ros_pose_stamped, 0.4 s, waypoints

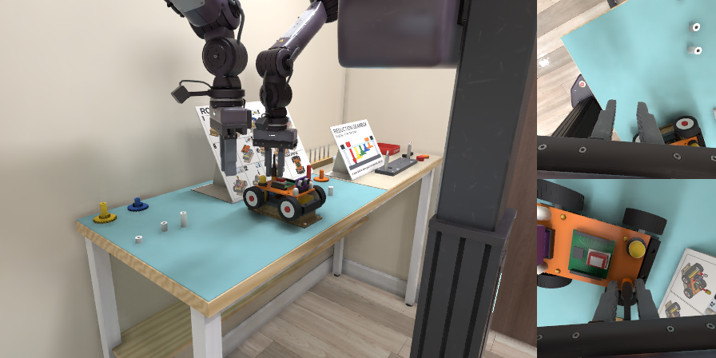R 379 -31 100, 1 0 -100, 93 36 0, 22. L 294 223 181, 0 0 -100, 87 -50 0, 27. Base. Camera -200 694 364, 61 -74 -29, -77 -64 1
right_pose: {position: {x: 0.3791, y: -0.0307, z: 0.0998}, orientation: {x: 0.567, y: 0.823, z: 0.001, w: 0.003}}
right_gripper: {position: 0.0217}
left_pose: {position: {x: 0.2939, y: 0.2235, z: 0.1808}, orientation: {x: -0.866, y: -0.500, z: 0.001, w: 0.000}}
left_gripper: {position: 0.0267}
base: {forward: 0.0000, left: 0.0000, turn_left: 0.000}

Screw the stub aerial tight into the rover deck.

right_pose: {position: {x: 0.3794, y: -0.0304, z: 0.1002}, orientation: {x: 0.538, y: 0.843, z: 0.000, w: 0.003}}
right_gripper: {position: 0.0000}
left_pose: {position: {x: 0.2941, y: 0.2234, z: 0.1811}, orientation: {x: -0.866, y: -0.500, z: 0.000, w: 0.000}}
